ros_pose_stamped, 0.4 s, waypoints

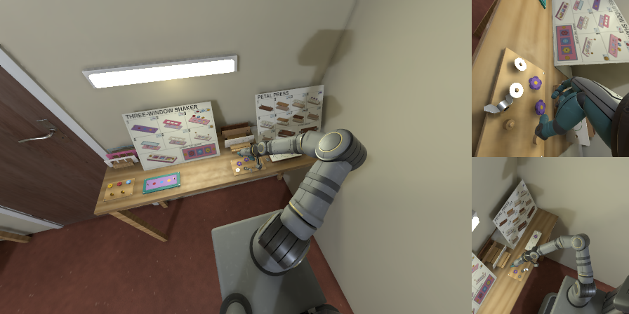R 513 -59 849, 23 -20 -95, 65 76 0, 24, tips 13 14 90, 13 64 92, 5 37 62. Base. Camera 12 138 1543, 59 -16 -79, -26 -96 0
pose: {position: {x: 0.5127, y: -0.0594, z: 0.8490}, orientation: {x: 0.341, y: 0.927, z: -0.054, w: 0.147}}
gripper: {position: 0.0240}
thumb: {thumb_x: 0.0133, thumb_y: 0.0139, thumb_z: 0.0904}
index: {index_x: 0.0135, index_y: 0.0645, index_z: 0.0920}
middle: {middle_x: 0.0053, middle_y: 0.0366, middle_z: 0.0623}
base: {forward: 0.0000, left: 0.0000, turn_left: 0.000}

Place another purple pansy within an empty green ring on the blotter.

pose: {position: {x: 0.5154, y: -0.0600, z: 0.8299}, orientation: {x: 0.341, y: 0.927, z: -0.054, w: 0.147}}
gripper: {position: 0.0241}
thumb: {thumb_x: 0.0135, thumb_y: 0.0136, thumb_z: 0.0905}
index: {index_x: 0.0135, index_y: 0.0646, index_z: 0.0919}
middle: {middle_x: 0.0053, middle_y: 0.0366, middle_z: 0.0624}
